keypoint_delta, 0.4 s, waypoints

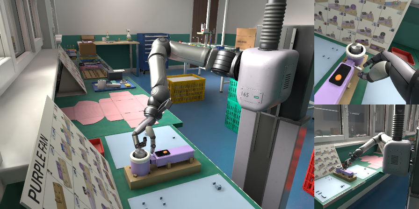R -29 389 613, 27 83 -49, -95 15 -28, 9, tips 12 24 105, 13 55 106, 6 37 62, -8 34 55. Base. Camera 448, 0 35 94, 100 -1 0

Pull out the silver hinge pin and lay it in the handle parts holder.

R514496486480514511481505505t500499500i500500500m500500500r500500499 B500500500
